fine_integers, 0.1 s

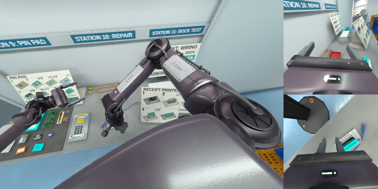R 323 10 109, -9 12 -99, 85 53 -1, 31. L 621 125 277, 9 -99 -7, -96 -7 -28, 110. Base. Camera 118 -34 754, 48 -29 -83, -51 -86 0
32292,959,10918,-14495,-26291,-1006,3075,62126,12472,27651,11818,-14419,14411,11000,0,0,0

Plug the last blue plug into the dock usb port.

31552,1298,10623,-14135,-26478,-1095,3075,62148,12429,27646,11832,-14438,14401,11000,17,-20,4
